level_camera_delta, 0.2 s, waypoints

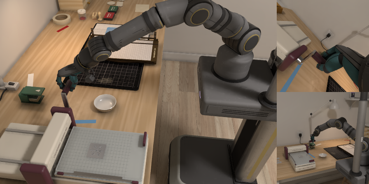R -253 604 672, -14 99 2, -98 -14 12, 11, tips 13 29 104, 17 52 105, 4 53 105. Camera 770, 0 68 73, 100 0 0

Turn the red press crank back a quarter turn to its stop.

R503497499500500500489t500506499i500494498m500496499
